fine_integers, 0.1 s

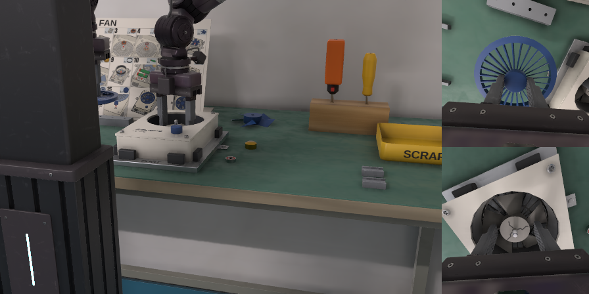R 327 -42 48, -1 0 -100, -28 -96 0, 62. L 325 178 117, 0 0 -100, 18 -98 0, 37. Base. Camera -676 -403 337, 92 24 -31, 25 -97 0
32651,-4175,4789,31098,-4363,-97,6219,32536,17790,11704,31273,2844,-21,3703,0,0,0

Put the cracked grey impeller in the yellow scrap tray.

32502,-4263,4882,31100,-4364,-70,6219,32367,17751,11776,31276,2844,14,2749,-11,-6,-4
